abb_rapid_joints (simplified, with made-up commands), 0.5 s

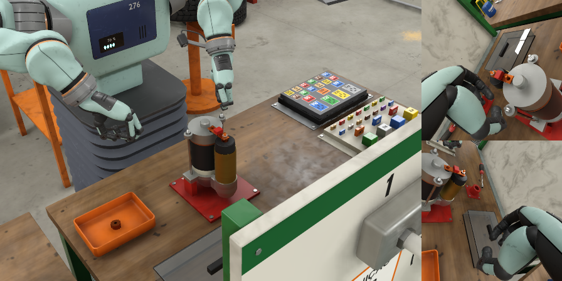R joints 117 90 -107 123 112 -47 26, 446 -218 252, 0 0 -100, 76 65 0, 6, tips 14 26 91, 15 52 91, 5 37 62. L joints 127 53 -113 128 78 -53 104, 421 45 210, 0 0 -100, -91 42 0, 6, tips 14 -26 91, 15 -53 92, 6 -36 62. Torso joints 278. Base. Camera 1133 -520 795, -64 48 -60, 62 79 -3
T_ROB_R: MoveAbsJ [117.0,89.9,-107.2,123.0,112.2,-46.8,26.2], v10, fine, tool0;
T_ROB_R: g_MoveTo 5.9;
T_ROB_R: Set_thumb [14.3,26.0,90.8];
T_ROB_R: Set_index [15.1,52.4,91.4];
T_ROB_R: Set_middle [5.4,36.7,62.0];
T_ROB_L: MoveAbsJ [126.9,53.3,-113.0,127.9,77.7,-52.9,104.5], v10, fine, tool0;
T_ROB_L: g_MoveTo 5.6;
T_ROB_L: Set_thumb [14.4,-26.2,90.6];
T_ROB_L: Set_index [14.9,-52.5,91.8];
T_ROB_L: Set_middle [5.7,-36.3,61.7];
Set_torso [278.2];
Set_base [0.0,0.0,0.0];

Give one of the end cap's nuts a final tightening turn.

T_ROB_R: MoveAbsJ [117.1,89.9,-107.2,123.1,112.2,-46.8,26.3], v10, fine, tool0;
T_ROB_R: g_MoveTo 25.4;
T_ROB_R: Set_thumb [13.3,13.3,91.8];
T_ROB_R: Set_index [13.0,65.3,91.4];
T_ROB_R: Set_middle [5.4,36.8,61.3];
T_ROB_L: MoveAbsJ [127.1,67.5,-116.0,129.7,82.3,-45.5,81.0], v150, fine, tool0;
T_ROB_L: g_MoveTo 14.5;
T_ROB_L: Set_thumb [14.4,-18.2,90.6];
T_ROB_L: Set_index [13.9,-61.5,90.8];
T_ROB_L: Set_middle [5.7,-36.5,61.5];
Set_base [0.0,0.1,0.0];
